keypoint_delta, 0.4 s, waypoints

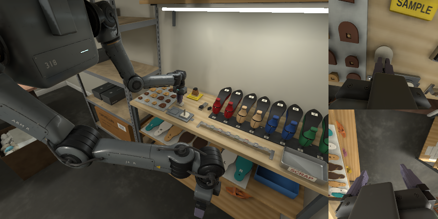R 110 583 262, 0 100 0, -36 0 -93, 94. L 94 659 1014, 0 100 0, 81 0 -59, 9. Base. Camera 699, -2 59 81, 100 4 0

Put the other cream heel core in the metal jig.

R500500500 L492477485493501505507501494 B500500500
